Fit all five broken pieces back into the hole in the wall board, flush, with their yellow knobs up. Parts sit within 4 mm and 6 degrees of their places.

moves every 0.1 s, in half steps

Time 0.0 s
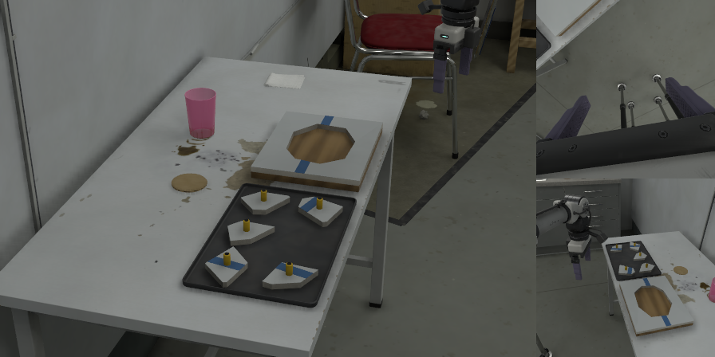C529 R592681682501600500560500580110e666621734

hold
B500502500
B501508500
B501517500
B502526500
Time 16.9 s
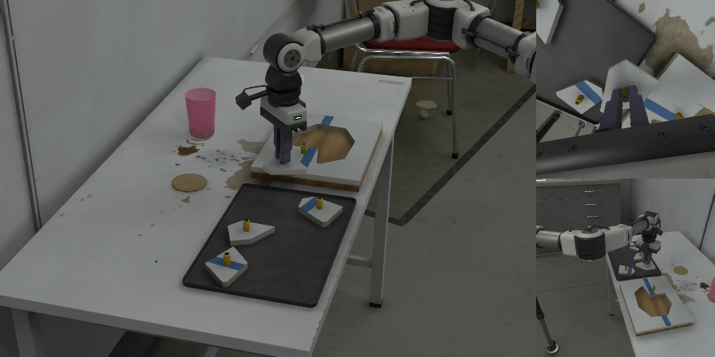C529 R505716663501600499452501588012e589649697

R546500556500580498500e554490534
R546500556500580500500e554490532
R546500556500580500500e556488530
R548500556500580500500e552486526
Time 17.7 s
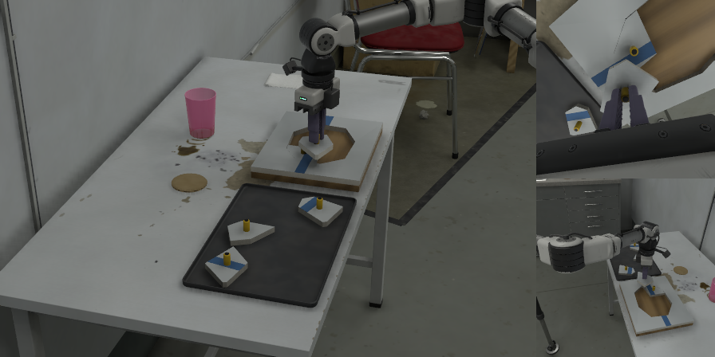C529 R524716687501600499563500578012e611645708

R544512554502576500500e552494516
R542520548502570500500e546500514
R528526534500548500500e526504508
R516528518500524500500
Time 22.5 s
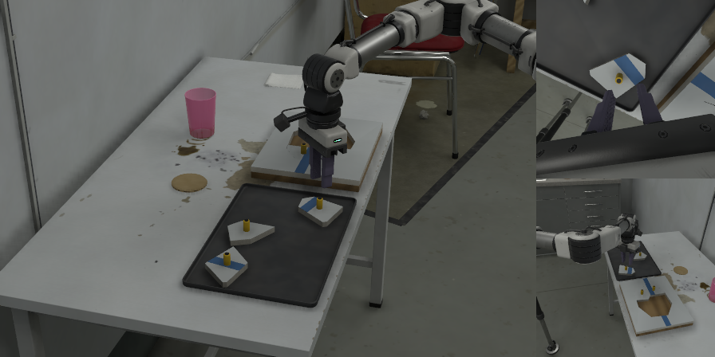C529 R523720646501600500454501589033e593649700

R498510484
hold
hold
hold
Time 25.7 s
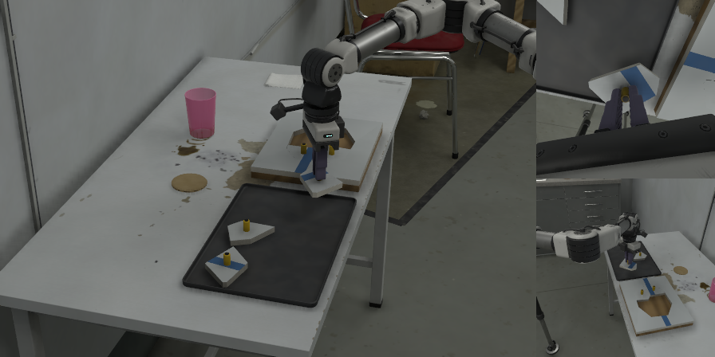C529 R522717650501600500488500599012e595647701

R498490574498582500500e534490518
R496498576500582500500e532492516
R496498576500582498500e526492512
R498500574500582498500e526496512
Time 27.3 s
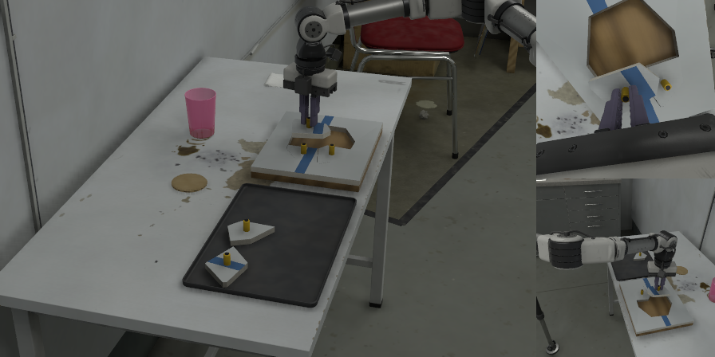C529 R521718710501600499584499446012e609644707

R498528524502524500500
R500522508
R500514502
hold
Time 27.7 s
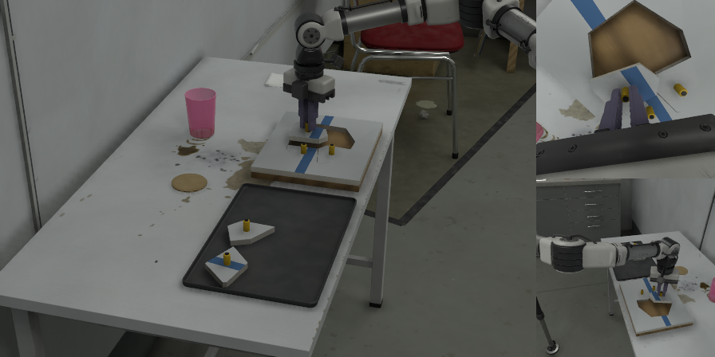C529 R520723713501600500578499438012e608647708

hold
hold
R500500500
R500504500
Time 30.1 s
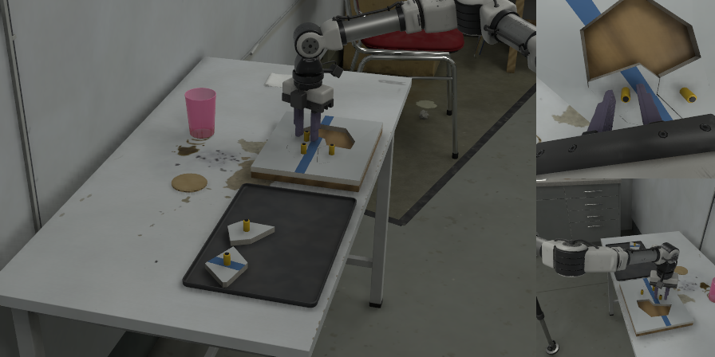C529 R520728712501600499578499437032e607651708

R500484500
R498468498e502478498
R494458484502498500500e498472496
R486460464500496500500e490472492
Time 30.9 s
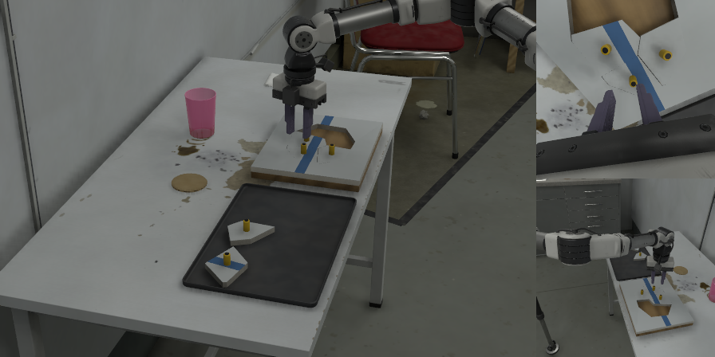C529 R513719696501600500584499445032e601644704

R459500390500480500500e448500470
R459500390500480500500e444502466
R461500390500480500500e442502462
R461500392500478500500e442502458
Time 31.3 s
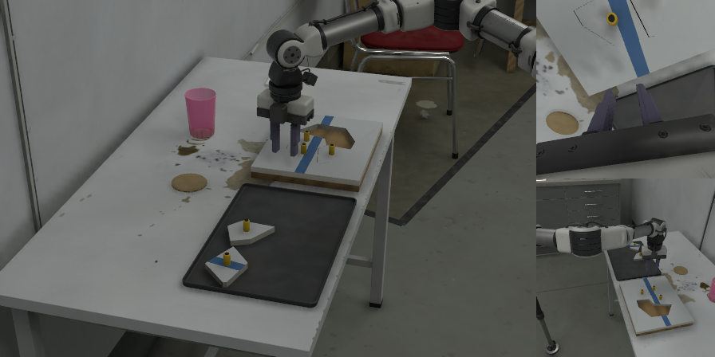C529 R506719677501600500590499456032e590645697

R461500392500478500500e440506454
R459500390498480500500e438506448
R459500390498480500500e440506444
R459500392500480500500e440506438
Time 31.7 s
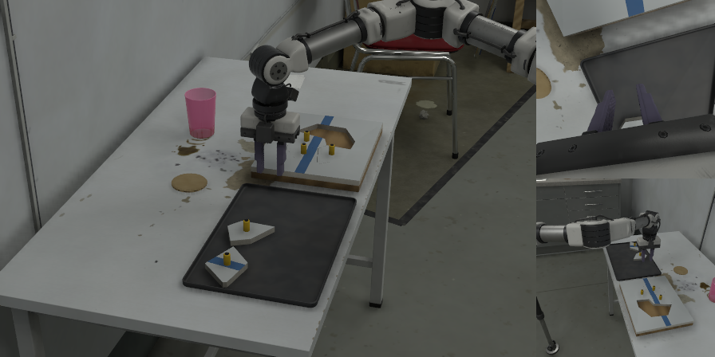C529 R497719652501600500596499471032e578645687

R461500392500480502500e442508436
R461502392500480502500e444512432
R464504402500482500500e450512432
R468506416500486500500
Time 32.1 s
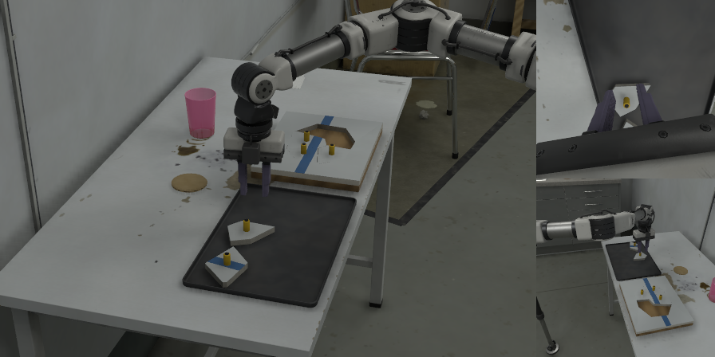C529 R490719633501600500599499483032e567648673

R478510442500492500500
R486514464
R494510484
hold
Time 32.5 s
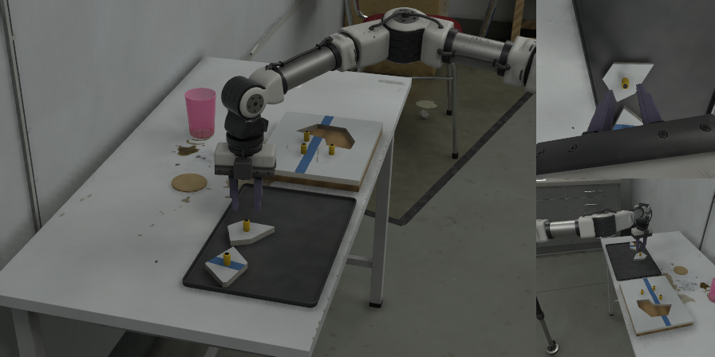C529 R486722622501600500599499488032e563650666

R500500500
hold
hold
R498512500
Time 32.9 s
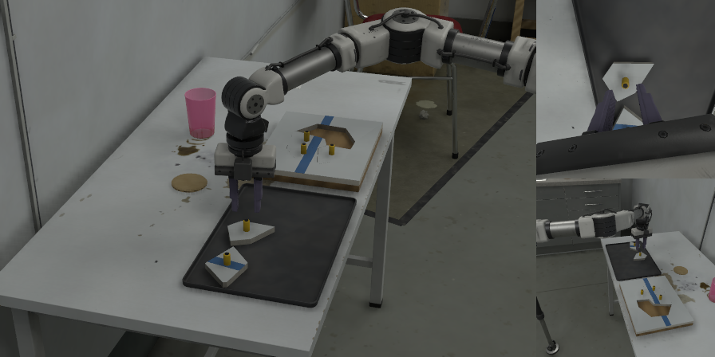C529 R486722622501600500599499488032e563650666

R498526500
R500540500
R502544500
R500536502e496514496
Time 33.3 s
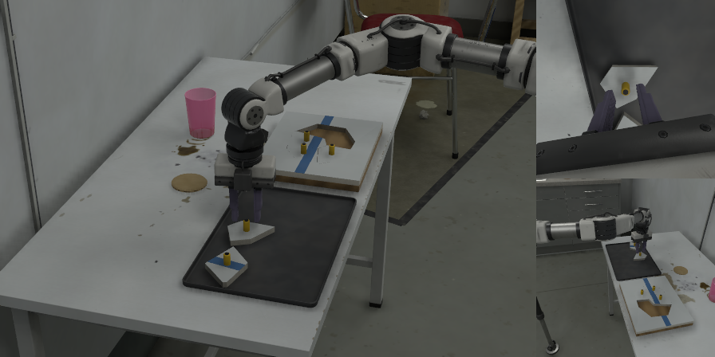C529 R486728622501600500599499488032e562654666

R500524502
R500512500
hold
hold
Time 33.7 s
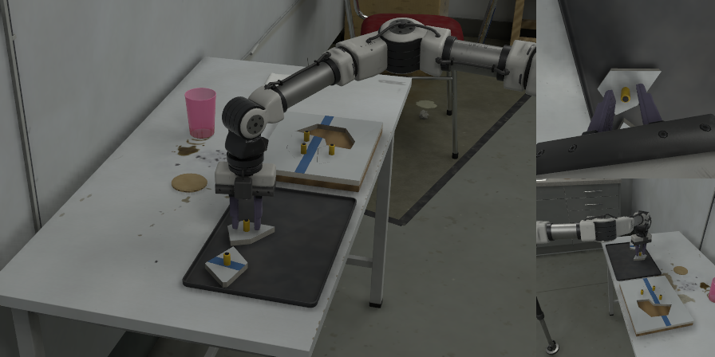C529 R486732622501600500599499488032e562655666

R500498500500500500468
hold
hold
hold
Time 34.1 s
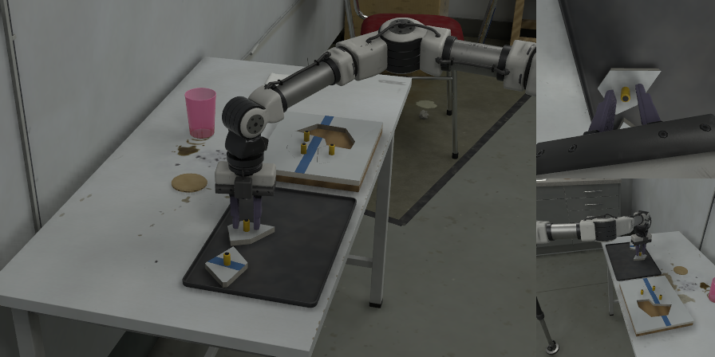C529 R486731622501600500599499488030e562655666

hold
hold
hold
hold
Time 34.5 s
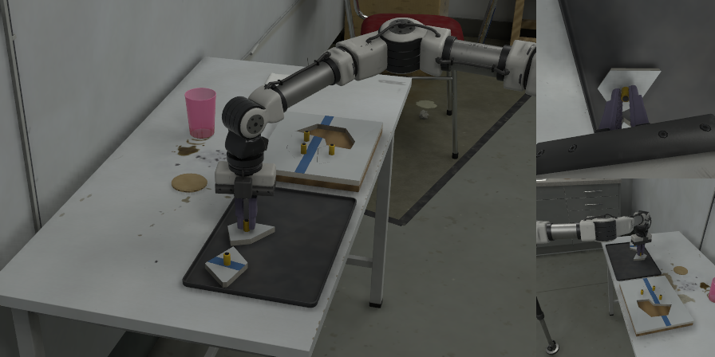C529 R486731622501600500599499488012e562655666

R500486500
R500466502
R506440512500494500500
R516428526500488500500e522456530
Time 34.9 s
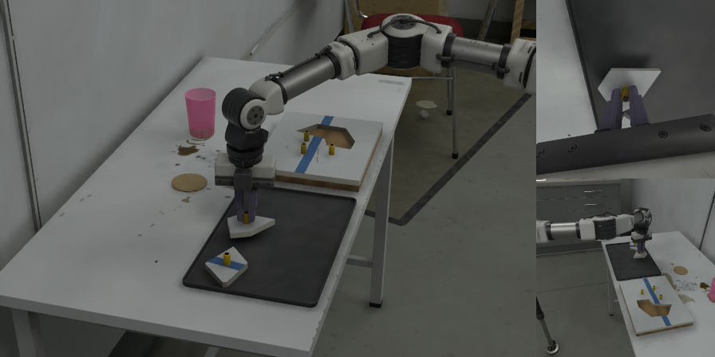C529 R486726623501600500599499489012e563652667

R532436554500478500500e536456552
R546456578500472500500e550466570
R556480594500468498500e562480580
R558494598500466498500
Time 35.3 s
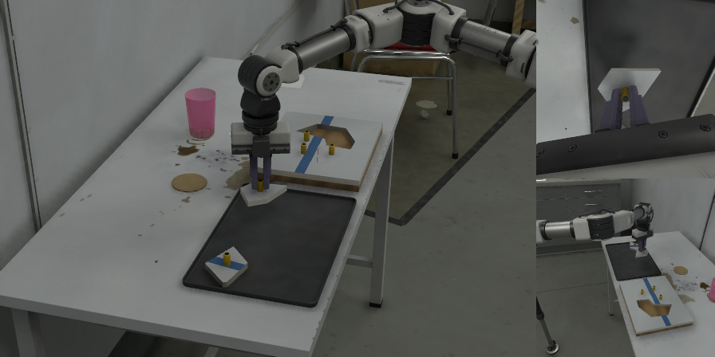C529 R494716637500600500600500507012e572645680

R559500600500466498500
R559500602500466500500e576494572
R559500602500468500500e574496564
R559500602500468500500e576496558
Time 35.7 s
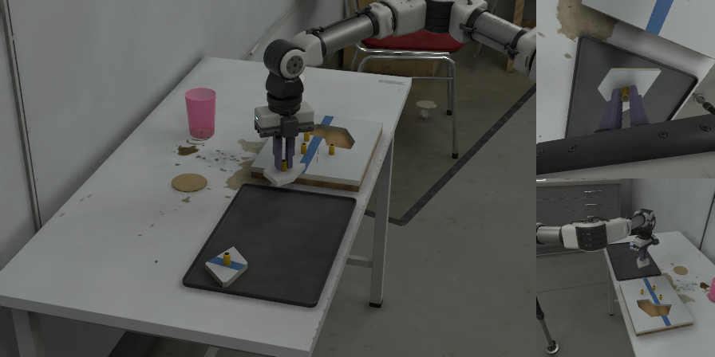C529 R506716657500600500595500530012e587644694

R559500600500468498500e576498552
R559500602500466498500e580498548
R559500600502466498500e578500542
R559500602502466500500e578502538
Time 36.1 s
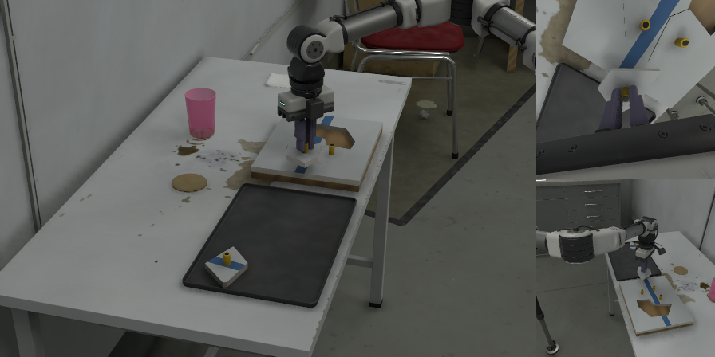C529 R518716677501600500586499551012e602644704

R559500600500466500500e576498532
R559500602500466500500
R559502600500466500500
R558502598500468500500e568508520
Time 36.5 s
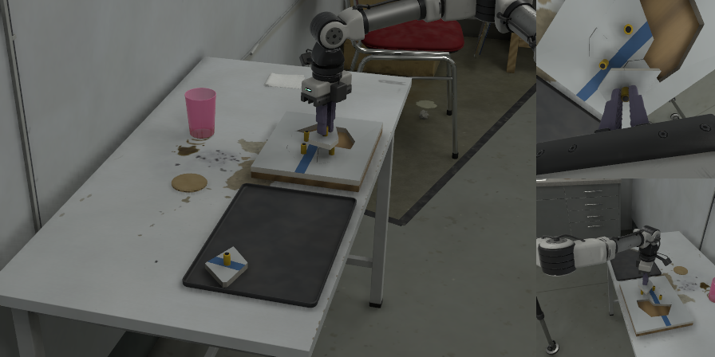C529 R529716695501600500574500568012e618645711

R552512590500474498500e556508514
R544522574502480498500e544510510
R528530548502488500500e524514506
R512528524500494500500
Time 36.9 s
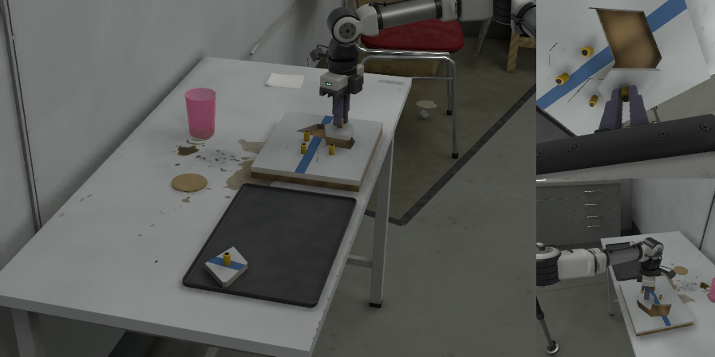C529 R539720712501600500561499580012e628647713

R504520506500498500500
R500512500
hold
hold
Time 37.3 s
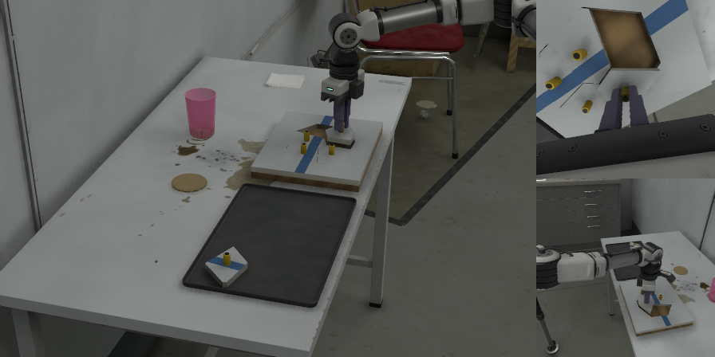C529 R539723713501600500560499580012e628649713

hold
R500500500
R500504500
R500508500
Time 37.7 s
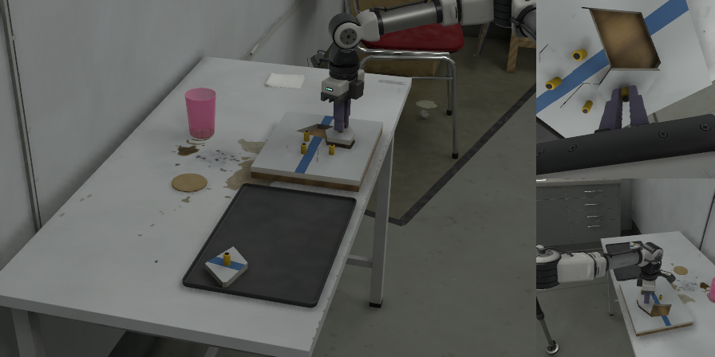C529 R539723713501600500560499580012e628649713

R500510500
R500508500
R500508500
R500508500
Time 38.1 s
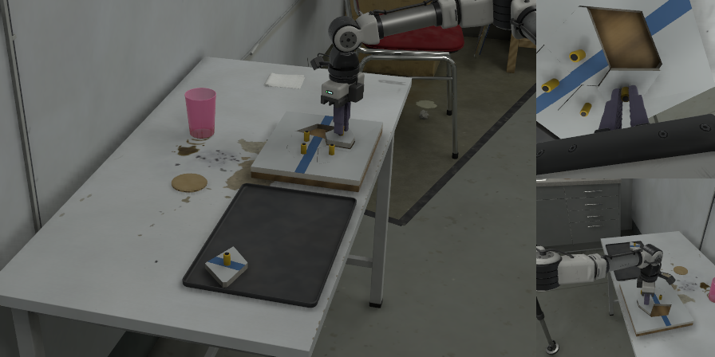C529 R539725713501600500560499580012e628650713

R500508500
R500510498
R502510498
R502510496
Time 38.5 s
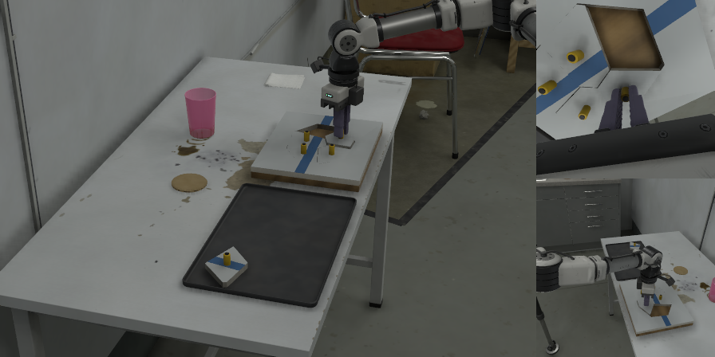C529 R539727713501600500560499580012e627651713

R502508498500502500500
R500508498500502500521
hold
hold
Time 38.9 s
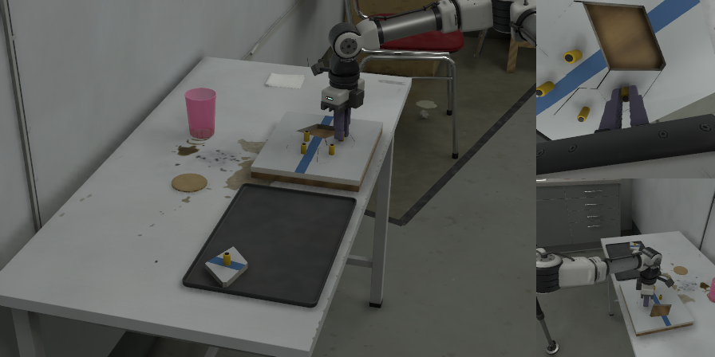C529 R540728712501600500561499580012e627652713

hold
hold
hold
hold
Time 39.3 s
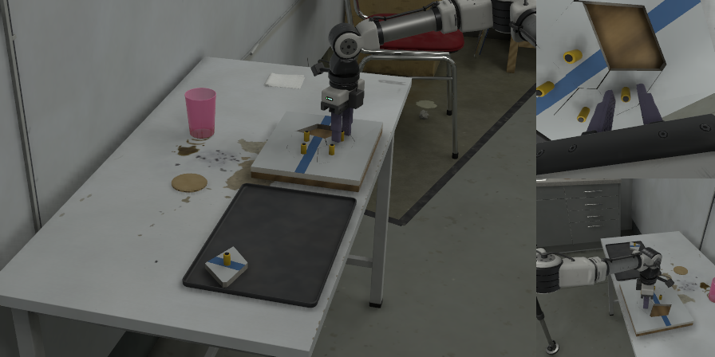C529 R540728712501600500561499580033e627652714

hold
R500484500
R500468496
R492456482
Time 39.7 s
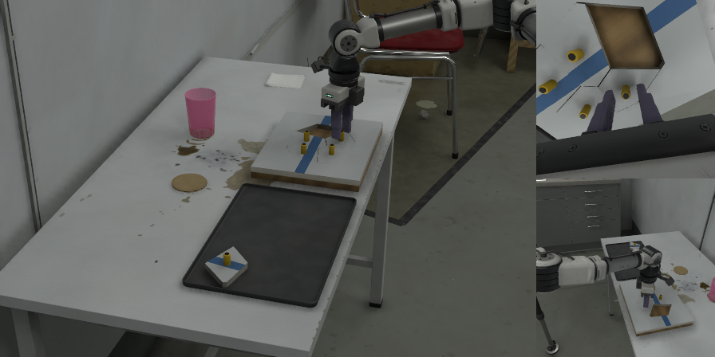C529 R539726712501600500561499580033e628651713

R480458462e480472494
R464472434e460476490
R452486412e442486486
R447496398500502500500e436498484
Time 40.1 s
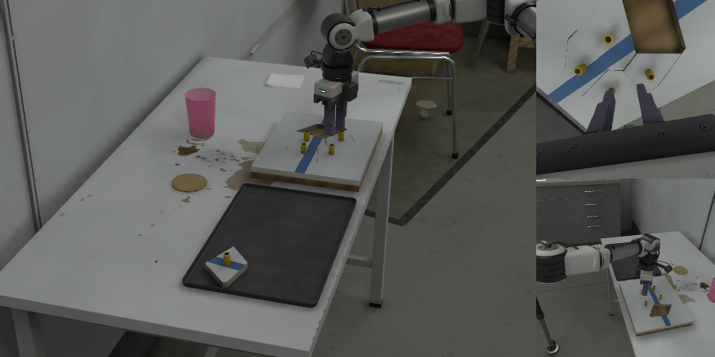C529 R535719703501600500561499580033e621646712

R445498396e430502480
R447500394500502500500e428502476
R447500394498502500500e424498470
R445500394
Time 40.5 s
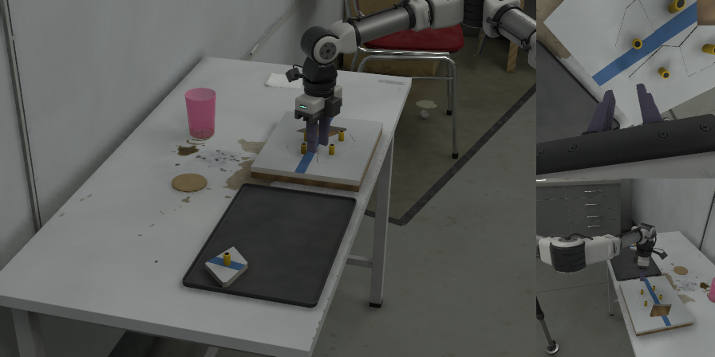C529 R523719680501600500562499579033e607646707

R445500396500502500500
R445500396500502500500e422504456
R447500396500504502500e424502452
R447500396e424502446
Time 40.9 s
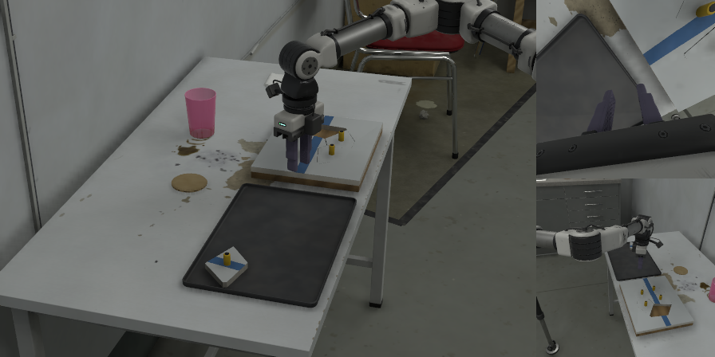C529 R511719659501600501563499577033e591647698

R447500396e426506442
R445500396500502500500e424510434
R445500394e428506428
R445500394498502500500e430506422
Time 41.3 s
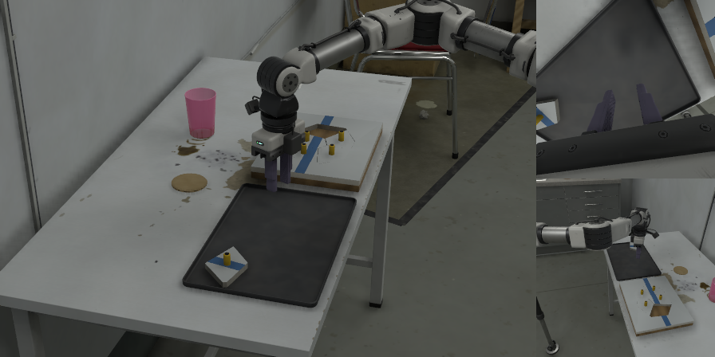C529 R502719640501600501564499576033e576648685

R445500396e434510418
R447500398500502500500e440510414
R447500396500502502500e442508406
R445500396500504502500
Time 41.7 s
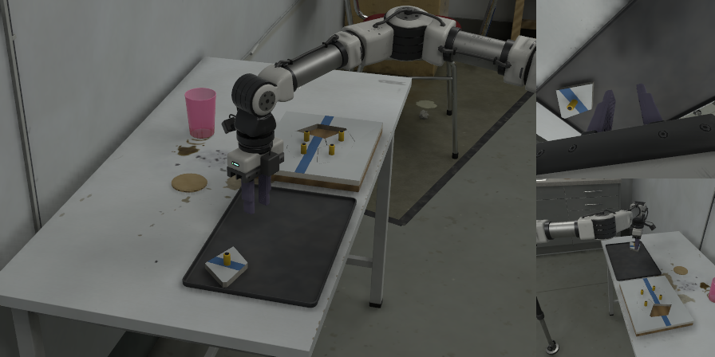C529 R491719620502600500565499576033e563650667

R445500398
R450502406
R458506418e470510404
R470510442
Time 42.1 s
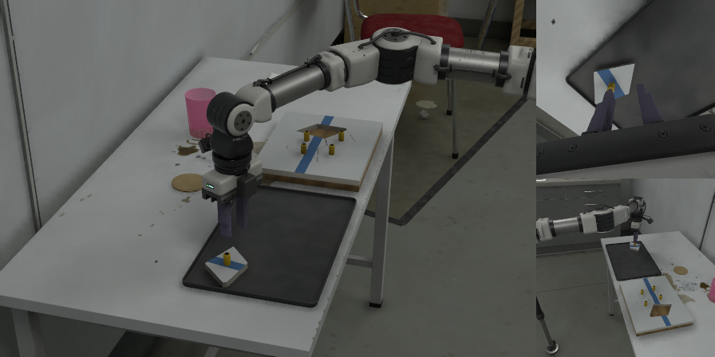C529 R480720598501600500566499575033e555653646

R480514466
R492512486
R496506496
hold
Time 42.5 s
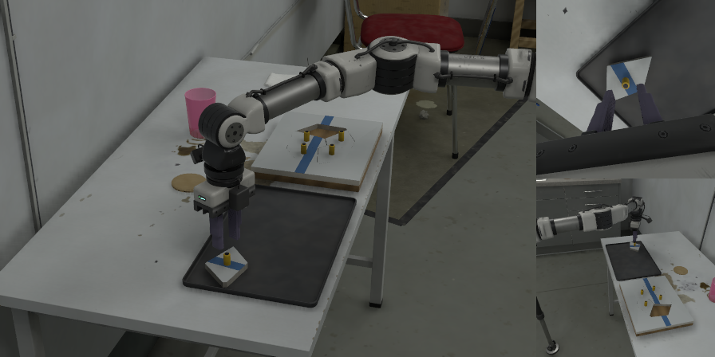C529 R477722593501600500566499575033e553655640

R500500500500502500500
hold
hold
R500512500
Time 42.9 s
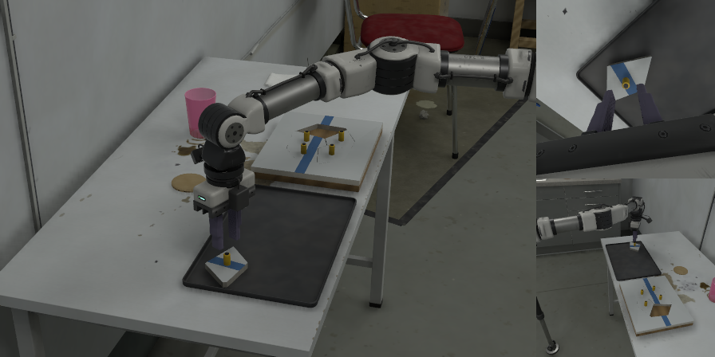C529 R477722593501600500567499574033e553655640

R500526500
R500540500
R500544500
R500538500
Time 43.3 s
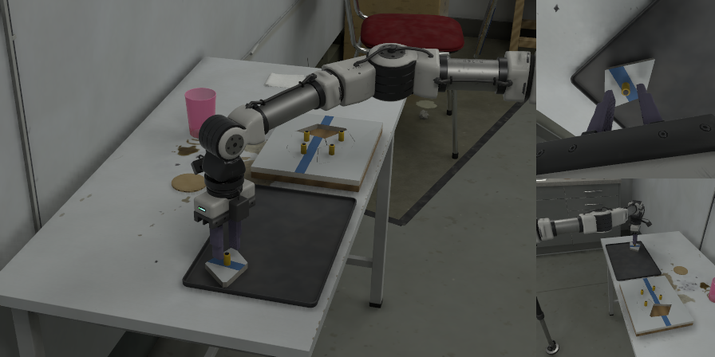C529 R477728593501600500567499574033e553659639

R500524500
R502512500
hold
hold
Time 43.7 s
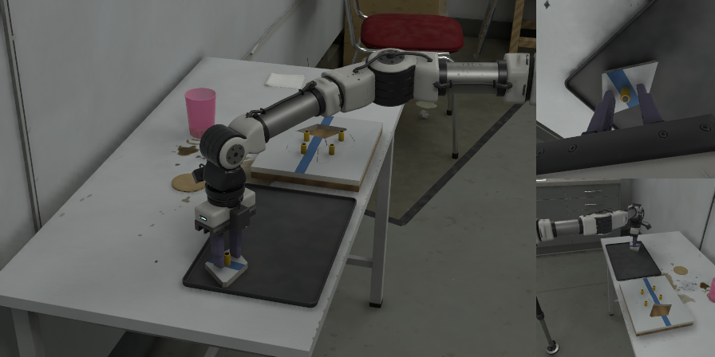C529 R477732593501600500567499574033e553661639

R498500500500500500468
hold
hold
hold
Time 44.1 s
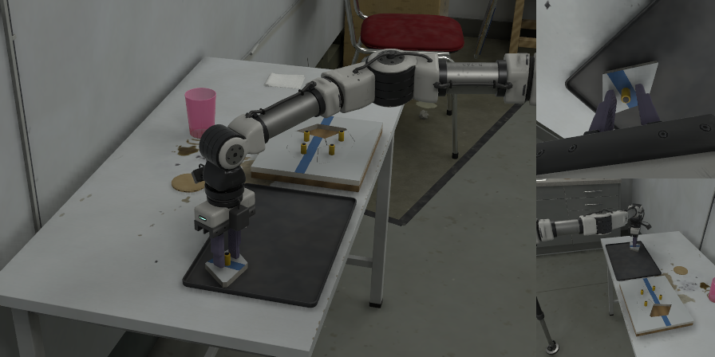C529 R477732593501600500567499574022e553661639

hold
hold
hold
hold
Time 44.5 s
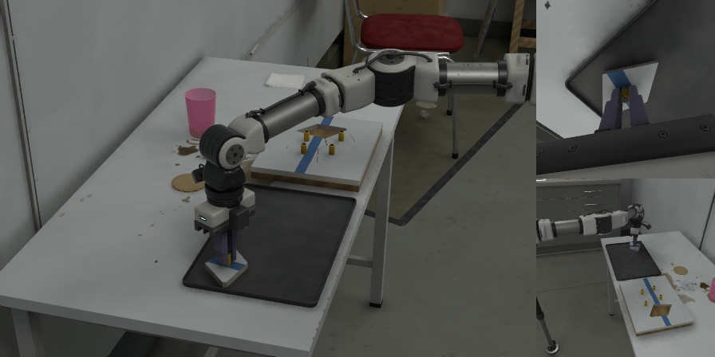C529 R477732593501600500567499574012e553661639

R500484500
R502464502500498500500
R506438514500492500500
R514428530500486500500e508454540
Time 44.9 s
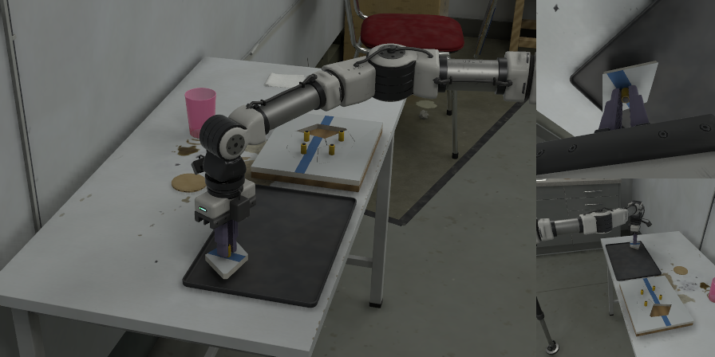C529 R477727594501600500566499575012e554658641

R522436560500476500500e520452570
R534458584500466500500e528466592
R541482604500460498500e537480604
R543494608500458498500
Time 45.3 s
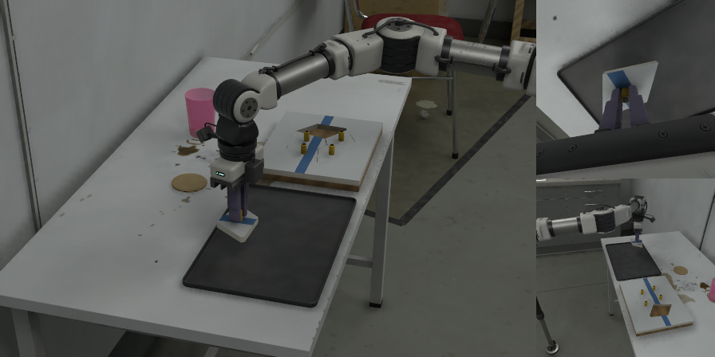C529 R483716609500600500548500588012e559650658

R543500610500458498500
R543500610500458500500
R543500610500458500500e556494586
R543500610500458498500e558494578
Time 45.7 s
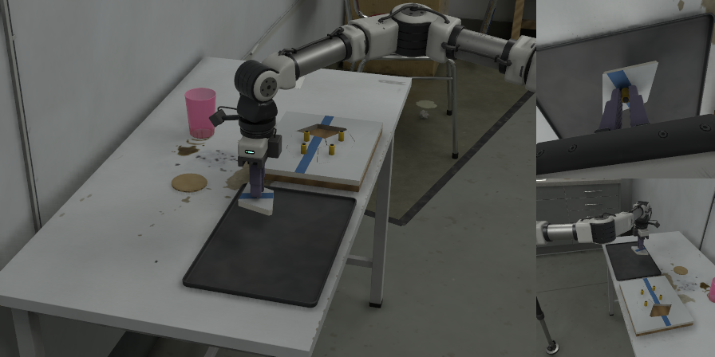C529 R492716631500600500521500598012e569650677

R541500610502458498500e560490570
R543502610500458500500e562498568
R543500610500458500500e566496564
R543498610500458500500
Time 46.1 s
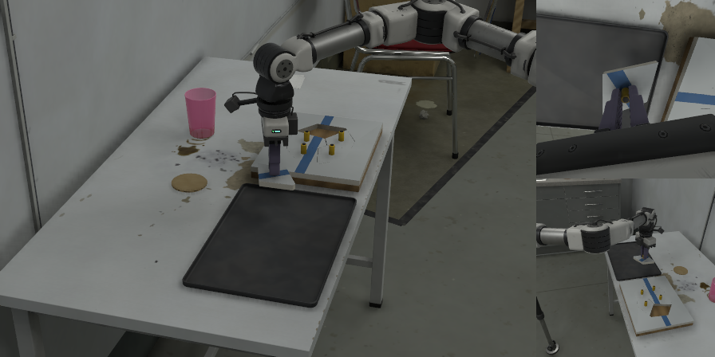C529 R500716650501600500495500600012e582649691

R541498610502458498500
R541500610502458498500e564502546
R543502610500456500500e562500542
R543500610500456500500e568500540
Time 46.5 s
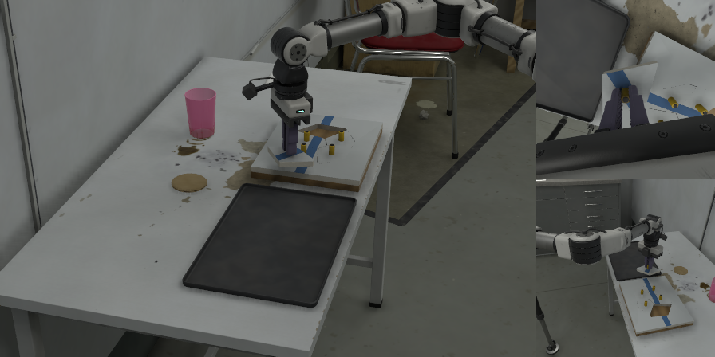C529 R508716672501600500467500594012e595649701

R543500610500458500500e560504534
R543500610502458500500e560504530
R543500610500458500500e556504526
R543500610500458500500e550504522
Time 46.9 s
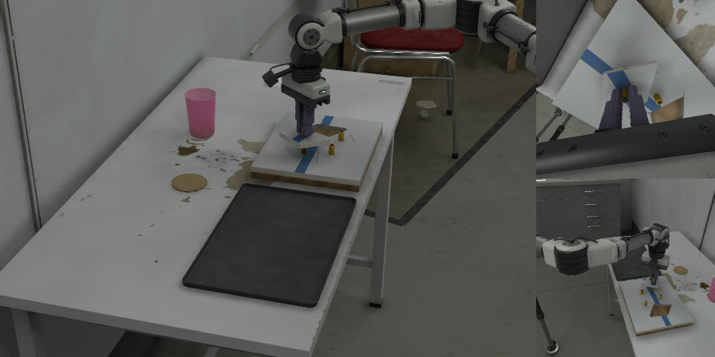C529 R518716697501600500438501578012e607650707

R541500610500458500500e544504518
R541504608502458500500
R538512598502466500500
R532520580500476500500
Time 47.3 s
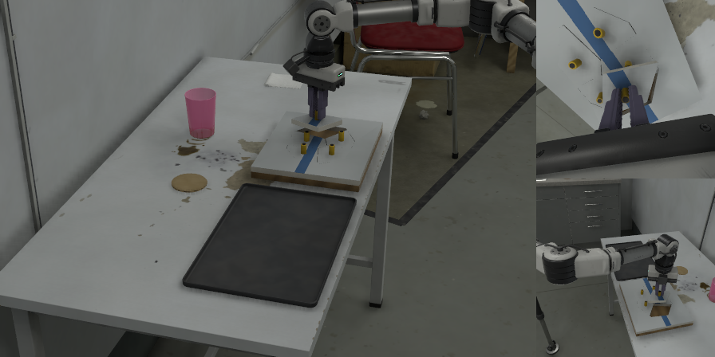C529 R526717716501600500420501560012e616652711

R520526552500486500500
R510528526
R502522506e500504500
R500512500
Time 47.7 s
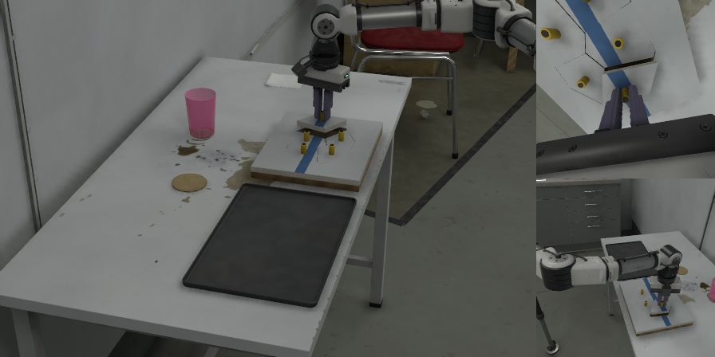C529 R529722725501600499415501553012e618655711

R500504500
hold
hold
hold
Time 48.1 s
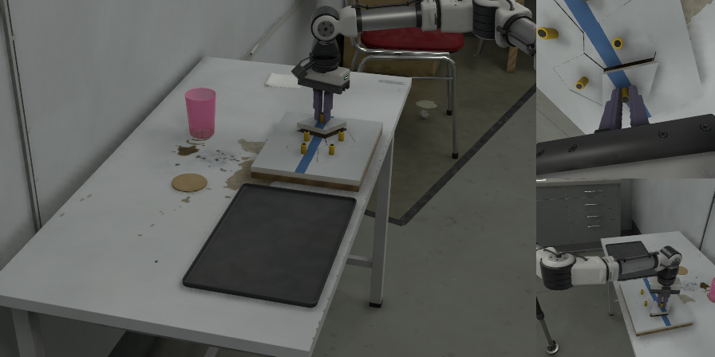C529 R529723725501600500415501553012e618655711

R500502498
R500506498
R500508498
R500508500
